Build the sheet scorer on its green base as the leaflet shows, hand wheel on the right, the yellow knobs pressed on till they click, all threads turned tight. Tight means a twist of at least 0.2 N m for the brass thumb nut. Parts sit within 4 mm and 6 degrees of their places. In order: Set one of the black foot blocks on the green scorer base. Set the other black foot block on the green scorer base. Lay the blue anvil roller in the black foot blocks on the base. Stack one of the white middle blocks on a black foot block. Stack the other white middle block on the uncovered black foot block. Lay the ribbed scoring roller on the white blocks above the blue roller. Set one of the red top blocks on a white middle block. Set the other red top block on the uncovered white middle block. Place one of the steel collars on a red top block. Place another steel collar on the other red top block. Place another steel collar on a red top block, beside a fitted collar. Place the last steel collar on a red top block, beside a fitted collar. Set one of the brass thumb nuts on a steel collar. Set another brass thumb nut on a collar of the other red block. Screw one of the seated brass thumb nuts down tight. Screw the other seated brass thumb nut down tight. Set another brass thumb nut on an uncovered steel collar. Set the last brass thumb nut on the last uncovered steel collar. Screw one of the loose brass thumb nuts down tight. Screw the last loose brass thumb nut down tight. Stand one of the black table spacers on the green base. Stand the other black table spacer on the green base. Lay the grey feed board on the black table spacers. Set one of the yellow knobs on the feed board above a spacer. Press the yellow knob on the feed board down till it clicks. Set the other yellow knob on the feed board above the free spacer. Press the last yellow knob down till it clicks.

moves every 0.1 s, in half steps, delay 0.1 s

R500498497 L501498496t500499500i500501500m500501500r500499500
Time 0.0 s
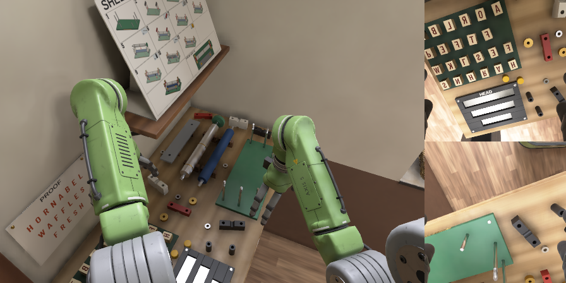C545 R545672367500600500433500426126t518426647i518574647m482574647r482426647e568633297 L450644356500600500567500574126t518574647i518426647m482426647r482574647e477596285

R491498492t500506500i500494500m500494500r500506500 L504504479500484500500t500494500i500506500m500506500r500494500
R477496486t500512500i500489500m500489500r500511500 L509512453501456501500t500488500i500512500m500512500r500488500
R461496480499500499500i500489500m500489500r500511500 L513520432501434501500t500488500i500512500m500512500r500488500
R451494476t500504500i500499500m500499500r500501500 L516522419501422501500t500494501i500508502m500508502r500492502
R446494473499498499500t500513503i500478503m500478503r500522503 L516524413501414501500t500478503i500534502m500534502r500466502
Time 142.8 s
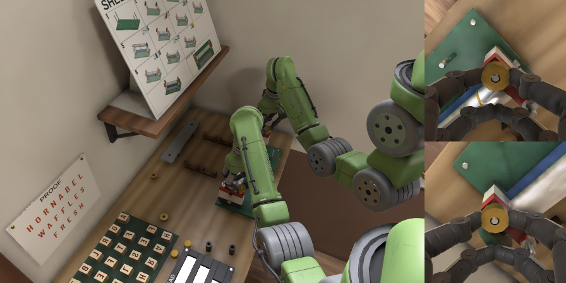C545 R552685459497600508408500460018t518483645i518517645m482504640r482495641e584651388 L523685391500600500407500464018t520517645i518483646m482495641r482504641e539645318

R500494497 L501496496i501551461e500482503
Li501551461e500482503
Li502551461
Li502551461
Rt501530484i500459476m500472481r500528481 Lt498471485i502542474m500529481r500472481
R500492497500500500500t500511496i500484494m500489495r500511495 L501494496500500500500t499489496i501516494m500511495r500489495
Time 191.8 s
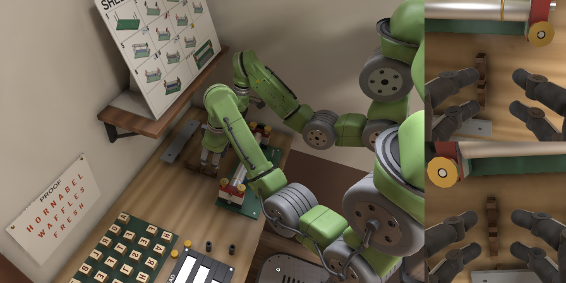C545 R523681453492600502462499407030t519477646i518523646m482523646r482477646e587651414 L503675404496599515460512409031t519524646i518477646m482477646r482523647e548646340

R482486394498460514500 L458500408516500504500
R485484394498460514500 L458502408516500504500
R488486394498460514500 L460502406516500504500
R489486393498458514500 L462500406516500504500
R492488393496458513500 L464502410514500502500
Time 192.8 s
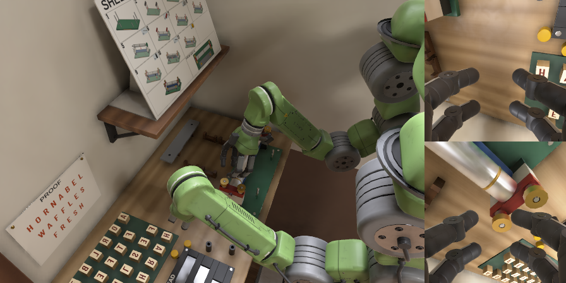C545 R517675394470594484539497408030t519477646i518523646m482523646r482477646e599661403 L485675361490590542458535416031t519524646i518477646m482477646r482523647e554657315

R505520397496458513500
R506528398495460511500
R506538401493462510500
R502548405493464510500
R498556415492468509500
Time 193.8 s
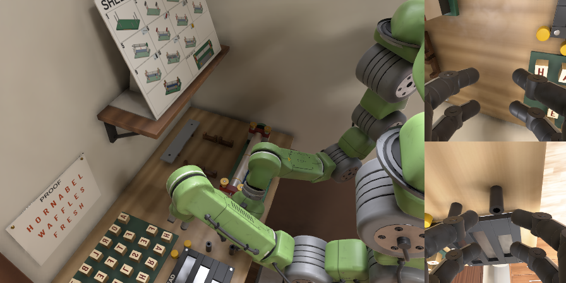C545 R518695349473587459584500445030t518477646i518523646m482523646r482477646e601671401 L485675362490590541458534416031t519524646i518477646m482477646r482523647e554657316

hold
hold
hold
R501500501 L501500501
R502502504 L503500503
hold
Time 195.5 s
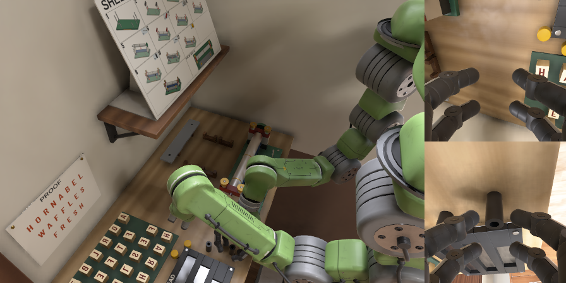C545 R516703345472587458584500445026t519479646i518521646m482521646r482479646e601672401 L485675362490590542458534416031t519524646i518477646m482477646r482523647e554657316

Rt500505498i500492497m500492497r500509497
Rt500509496i500485494m500486494r500514494
Rt500515495i500480492m500481492r500519492
Rm500485494
Rm500491496r500509496
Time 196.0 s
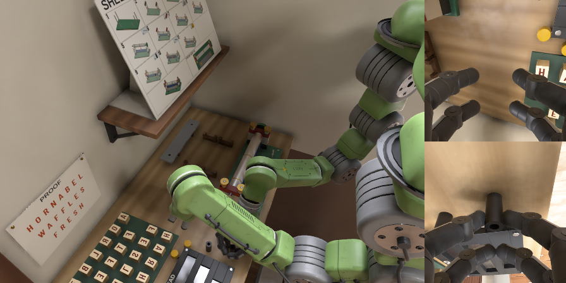C545 R516704345472587458584500445012t519485645i518513645m482506642r482494642e601672401 L485675362490590542458534416031t519524646i518477646m482477646r482523647e554657316

R503496500
R503492500
R501484501
R501478501
R503484500
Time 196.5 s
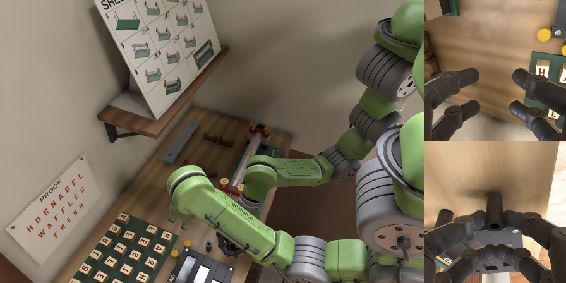C545 R516702345472586458584500445011t519486646i518514645m482506642r482494642e601672400 L485675362490590542458534416031t519524646i518477646m482477646r482523647e554657316

R501494499
hold
hold
R529484513503520489500 L511512497490518507500
R556468526508542477500 L522528494483538515500
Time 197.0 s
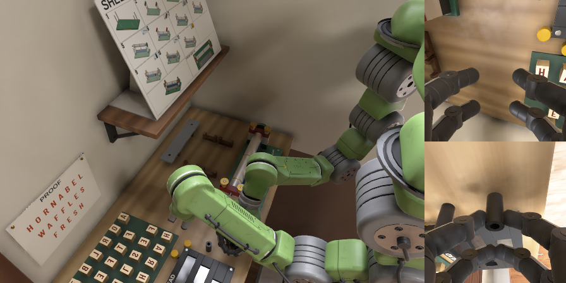C545 R516700345472587458584500445011t519486646i518514645m482506642r482494642e600671400 L485675362490590542458534416031t519524646i518477646m482477646r482523647e554657316

R566464541509554473500 L532536492479550516500
R566468555508558472500 L535540489478558518500
R561474569506560473500 L534542485478562515500
R554478579508562474500 L532540484478562512500
R549484588509564476500 L532540481480562509500
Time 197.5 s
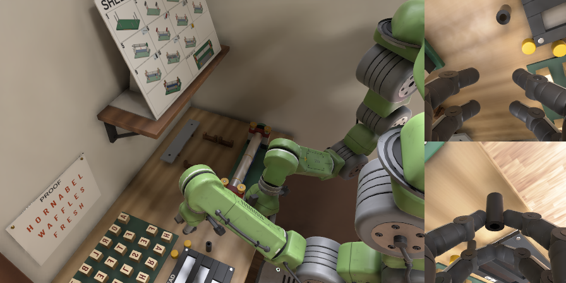C545 R532692359478595476547489412011t519486646i518514645m482506642r482494642e607669403 L492685359494596527420512441031t519524646i518477646m482477646r482523647e561656314

R543490594509566479500 L531540477482560508500
R538494600511566483500 L526536481486550506500
R534498601512566484500 L518528487490536504500
R528500601515568487500 L510516493496518502500
R525502601517568491500
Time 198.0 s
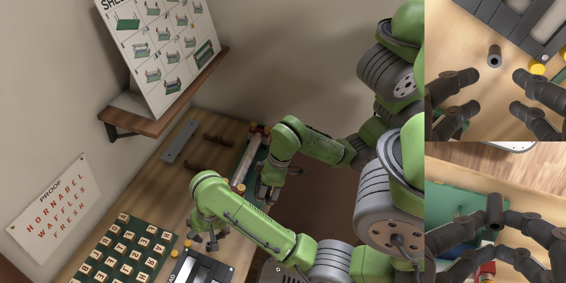C545 R542690385487599495487494401011t519486646i518514645m482506642r482494642e616663405 L500695354498599514401500486031t519524646i518477646m482477646r482523647e567655312

R524502597517568494500 L501500499500500500500
R523498594517568497500
R525496590520568500500
R523496586520568502500
R526492580520568505500
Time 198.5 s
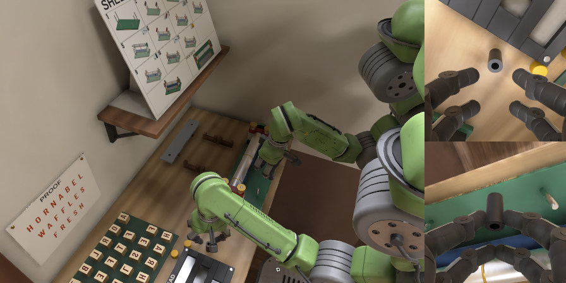C545 R548689412495599516430508429011t519486646i518514645m482506642r482494642e621660403 L500696353498599514401500488031t519524646i518477646m482477646r482523647e567655312

R527488576523566508500
R527486570524566509500
R528484566526564511500
R531484557526562511500
R531486549526558511500
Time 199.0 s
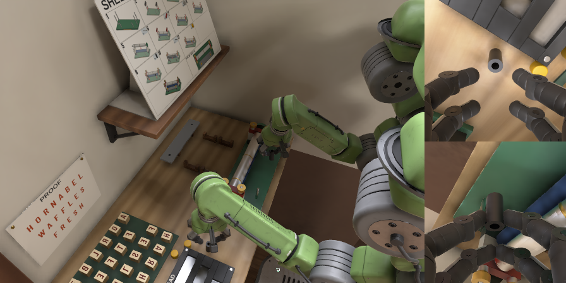C545 R555686433503593536402509485011t519486646i518514645m482506642r482494642e622660400 L500696353498599514401500488031t519524646i518477646m482477646r482523647e567655312

R523494533524546509500
R516502518520532505500
R509502508511518500500
hold
Re508486500
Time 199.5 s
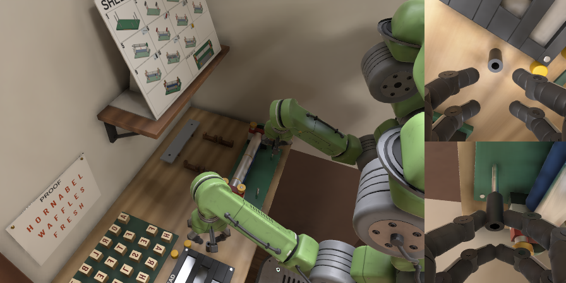C545 R560685441513586549403501523011t519486646i518514645m482506642r482494642e622660400 L500696354498599514401500488031t519524646i518477646m482477646r482523647e567655312

hold
hold
R500506497e506494500 L503516500
R500510497e506494500 L503534500
R501508499e506496500 L501538501
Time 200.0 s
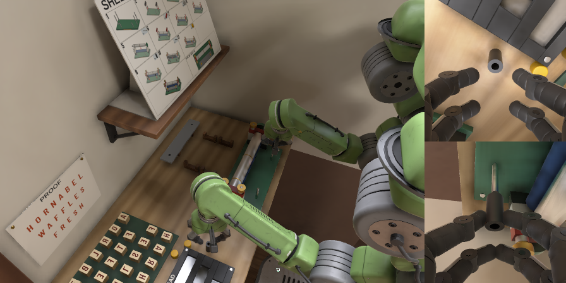C545 R560685441513586549403502523011t519486646i518514645m482506642r482494642e623659400 L500697354498599514401500488031t519524646i518477646m482477646r482523647e568656312

R500506500 L500534503t500498500i500502500m500502500r500497500
R500506500 L500522503t500492500i500508500m500508500r500491500
R501506499 L501512501t500489500i500511500m500511500r500489500
R501506499 Lt500499500i500502500m500503500r500497499
R501506499 Lt500495498i500509497m500509497r500490496
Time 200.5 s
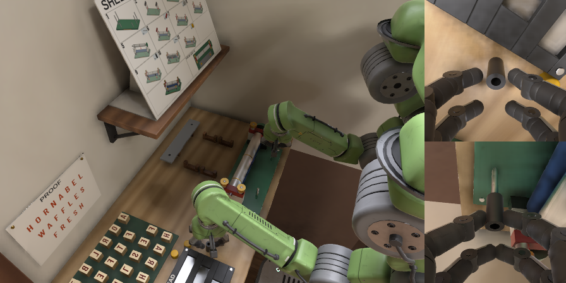C545 R560688441513586549403502523011t519486646i518514645m482506642r482494642e623659400 L500705354498599514401500488019t519517646i518482647m482482647r482517647e568659311

Lt499500500i500499500m500503500r500497500
Lt500494499i500507498m500507498r500493498
Lt500491497i500513496m500511496r500490496
Lt500487495i500520492m500516492r500484492
L501496499
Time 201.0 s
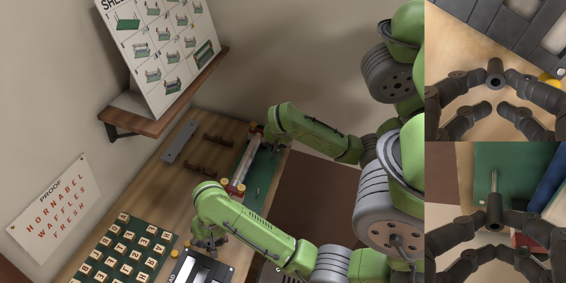C545 R560688441513586549403502523011t519486646i518514645m482506642r482494642e624659400 L500705354498599514401500488013t519514646i518486646m482491644r482508644e568659311

L501492499t500487495m500512495r500488495
L500484500m500511495
L501480501
L503486500
L501494499
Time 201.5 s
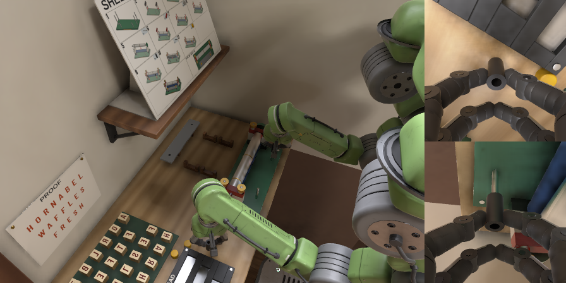C545 R560688441513586549403502523011t519486646i518514645m482506642r482494642e624659400 L500702354498599514401500488011t518514646i518487646m482494643r482505643e568658312

hold
hold
R500526500
R500554500
R501556499
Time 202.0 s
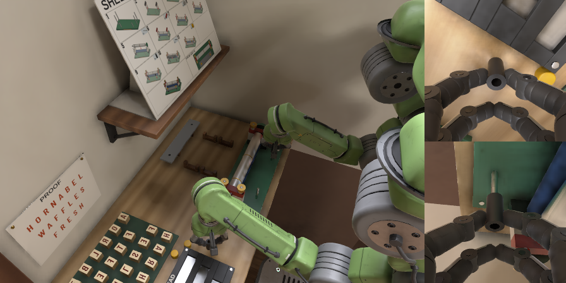C545 R560691441513586549403502523011t519486646i518514645m482506642r482494642e624661400 L500702354498599514401500488011t518514646i518487646m482494643r482505643e568658312

R501544499t500510496i500487495m500493497r500507497
R501526499t500503499i500496499m500498499r500502499
R501508499t500499500i500501500m500501500r500499500
Rt500499500i500501500m500501500r500499500
R503500500t500498500i500502500m500502500r500498500
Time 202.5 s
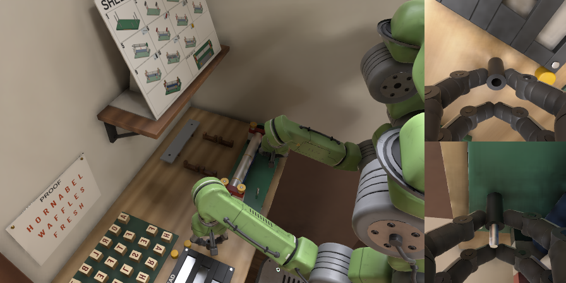C545 R560701441513586549403502523013t519485646i518515646m482507643r482493643e625665400 L500702354498599514401500488011t518514646i518487646m482494643r482505643e568658312

Rt500498500i500502500m500502500r500498500
Rt500495500i500505500m500507501r500493501
Rm500509502r500491502
Rm500510503r500490503
R501496499m500508503r500492503 L506498503500502500500
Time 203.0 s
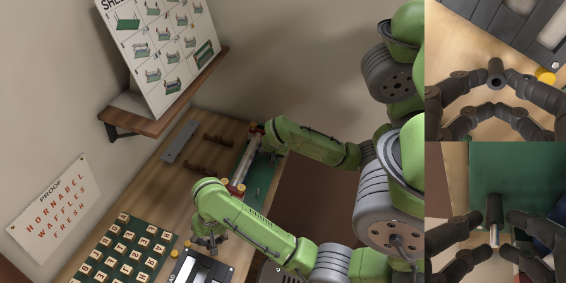C545 R560701441513586549403502523023t519480646i518519646m482513643r482487643e625665400 L500702354498599514401500488011t518514646i518487646m482494643r482505643e568658312

R501474499t500499500 L531484513502514504500
R499450499m500503501r500497501 L559468525503526506500
R496436496501498501500i500501501 L576458534506532503500
R489432497501494501500 L583456535507536501500
R479434513502496504500r500499500e489484503 L583456535507540501500e523476475
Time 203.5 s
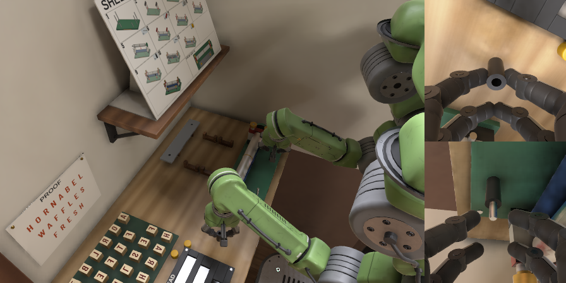C545 R559692441512586550403501523026t519479646i518521646m482520646r482480646e624662400 L511696360498599516400497504011t518514646i518487646m482494643r482505643e573656308

R474438536m500501500 L583458538507544498500
R479446554500502500500 L582460545504548498500
R490456562497504497500 L578466552503552500500
R497460550500504497500 L571474565500558503500
R499464530503502497500 L563482576499562504500
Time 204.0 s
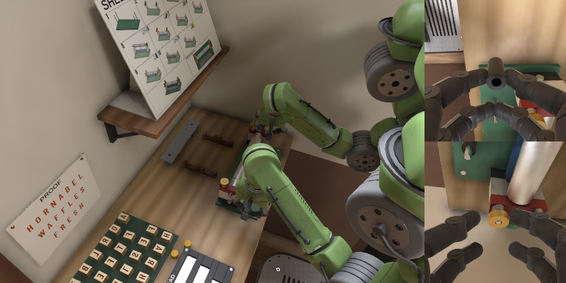C545 R554676451511587549402500522027t519479646i518522647m482521646r482479646e613656401 L533685372504598520411495545011t518514646i518487646m482494643r482505643e575650304

R502480513 L549494585496564504500
R502492504 L536506587494562503500
L520514572494548500500
L507518551496532499500
L502514524499518499500
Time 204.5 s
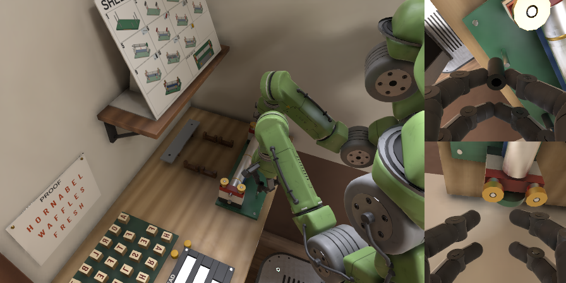C545 R554671455513586550403501523027t519479646i518522647m482521646r482479646e609654401 L544684393510599510448496585011t518514646i518487646m482494643r482505643e566646319

L500504506
hold
hold
hold
R501500499
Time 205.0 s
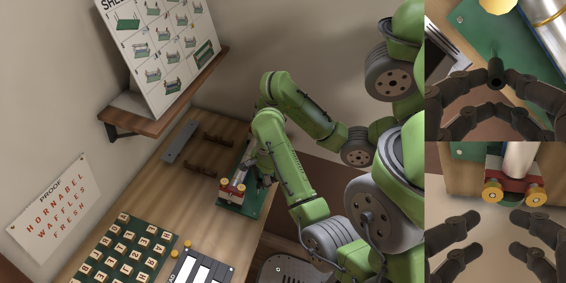C545 R554671455513586550403501523027t519479646i518522647m482521646r482479646e609654401 L544686396512599509455497589011t518514646i518487646m482494643r482505643e565646323

Lt500486494i499518493
R501500496 L501500499i499518493
Re506482497 Li499518492
Li499519492
Li499519492
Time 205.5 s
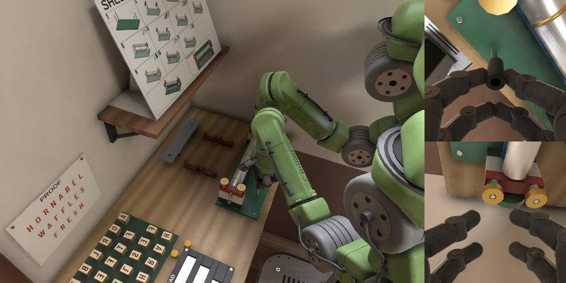C545 R554671455513586550403501523027t519479646i518522647m482521646r482479646e610653401 L544686396512599509455497589011t518513646i518486646m482494643r482505643e565646322

Li499519492
R482504502499500504500 L500500500499500499500t500484493i499523489m500516492r500485492
R448514503498500514500 L499502499496500499500t500483492i499524488m500517491r500483491
R421520505495500523500t500494500i500506499m500506500r500494500 L497504497496500499500t500482492i499526488m500518491r500482491
R407524505495500526500t500488500i500511499m500512500r500488500 L499506499i499526488
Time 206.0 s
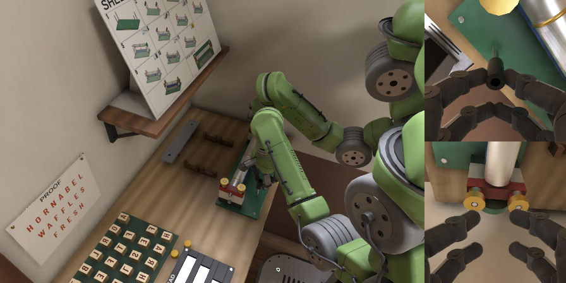C545 R546674455507587548403495523027t519478646i518522647m482522646r482479646e606655402 L544687396512599507455499589011t518513646i518486646m482494643r482505643e564646323

R402528504492500526500t500486500i500514500m500514500r500486500 L499504499i498526488
R402530504491498527500r500489500 L501504499i498526487m500518490
R404530505491498527500 L501504499i498526487r500483490
R405532506491498527500 L501506499i498526487
R407534508491498530500 L503506497i498525487
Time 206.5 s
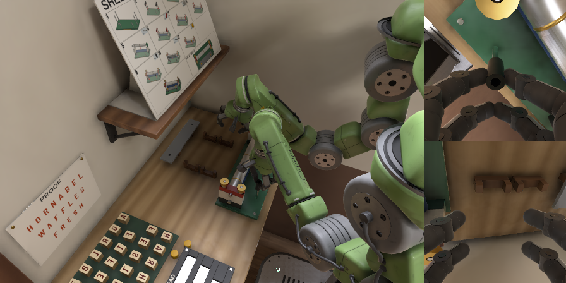C545 R519682456487590541406475525055t519464646i518536647m482536646r482464646e590664408 L544688396513599507455500589011t518513646i518487646m482494644r482504643e564646323

R407536508489498531500 L503506497i498526487
R405536506488498533500 L501506499i498526487
R405536506488498533500 Li498526487
R407536508489498534500 Li498525487
R410536508489498534500 Li498525487
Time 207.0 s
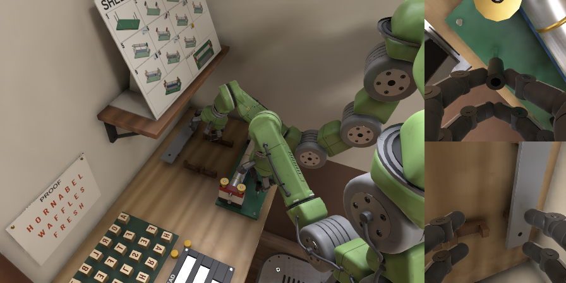C545 R492693458462587531416454528056t519464646i518536647m482536646r482464646e582668412 L544690396513599507455500589011t518513646i518487646m482494644r482504643e564647323

R422534506491498530500 Li498526487
R439530506491500524500 Li498525487
R463522504495500517500 Li498525487
R486510500 Li498525487
Li498525487
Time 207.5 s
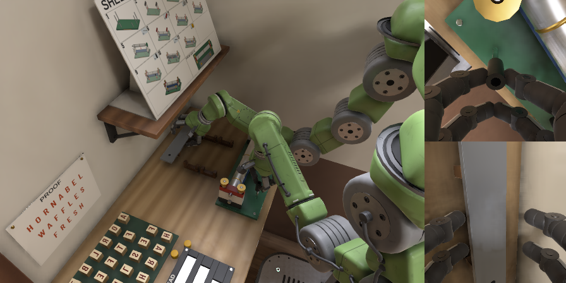C545 R474701459445580524426440532056t519464646i518536647m482536646r482464646e577668415 L544690396513599506455500589011t518513646i518487646m482494644r482504643e564647323

Li498525487
Li498525487
Li498525487
Li498525487
R501496499 Li498525487
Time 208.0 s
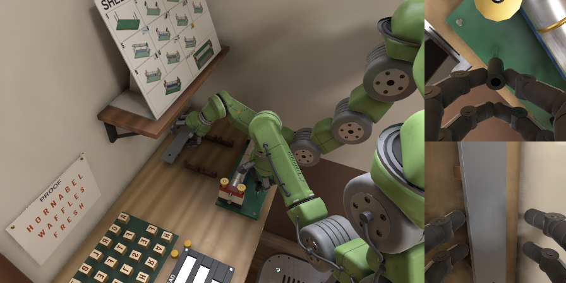C545 R474701459445580524427440532056t519464646i518536647m482536646r482464646e578668415 L544690396513599507455500589011t518513646i518487646m482494644r482504643e564647323

L501498496i498525487
Li498525487
Li498525487
L501500499i498525487
R500500500499500499500 L501504499i498525487
